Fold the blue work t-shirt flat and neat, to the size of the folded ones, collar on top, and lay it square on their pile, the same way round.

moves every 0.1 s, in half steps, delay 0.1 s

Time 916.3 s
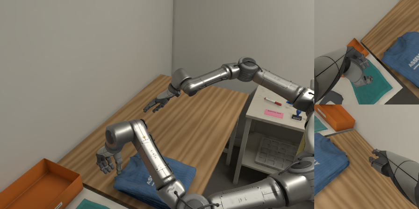C532 R509700541513599497405513527040t530604601i529655604m505666610r481657605e614642559 L456696440516598487576480439032t515473634i525426635m507425635r489425631e527680380

R502524439504504514500
R501528436504504514500
R501530436504504514500
R500532434504506514500
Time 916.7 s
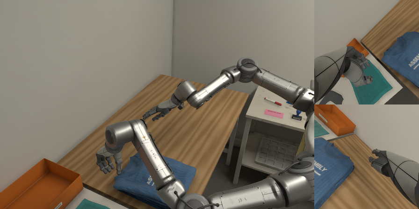C532 R508706527503600500405503530040t530604601i529655604m505666610r481657605e613643558 L456696440516598487576480439032t515473634i525426635m507425635r489425631e527680381

R500532436504506514500
R500536438504504514500e474530476
R503538442504504514500e474528474
R502538444503504511500
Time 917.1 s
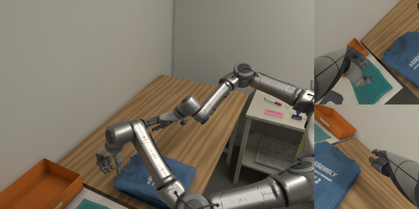C532 R507714513493600504406492534040t530604601i529655604m505666610r481657605e609648554 L456696440516598487577480439032t515473634i525426635m507425635r489425631e527680381

R500540452503506511500
R501540457501506510500
R502542460502504508500
R502540467503504506500
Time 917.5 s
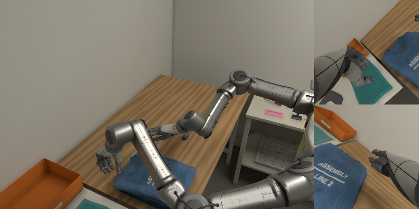C532 R506723503485599506409484538040t530604601i529655604m505666610r481657605e604655549 L456697440516598487576480439032t515473634i525426635m507425635r489425631e527680381

R501540470503504506500
R500538472502504508500e484534475
R500540475502504505500e483534472
R500538479502504505500e485532473
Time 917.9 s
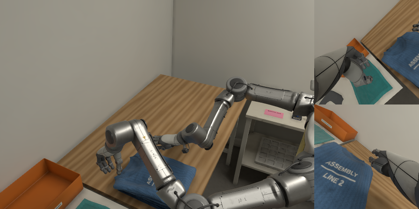C532 R506732496480598509411479540040t530604601i529655604m505666610r481657605e601663544 L456697440516598487576480439032t515473634i525426635m507425635r489425631e527681381

R499536481e487532474
R500536484501502503500
R500530488503502504500
R500530491501502503500
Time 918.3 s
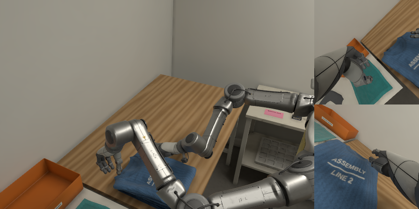C532 R505740492478597510412476542040t530604601i529655604m505666610r481657605e598669539 L456697440516598487577480439032t515473634i525426635m507425635r489425631e528680380

R498526495501502503500
R500522496
R501516498
R503506499500502500500
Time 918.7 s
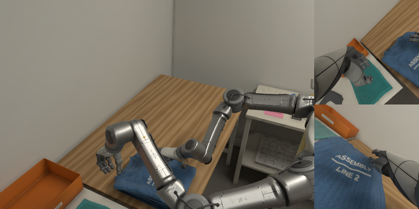C532 R504746491477597511413475543040t530604601i529655604m505666610r481657605e597675536 L456697440516598487577480439032t515473634i525426635m507425635r489425631e528680380

hold
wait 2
R502500501
R502504501
R504506500
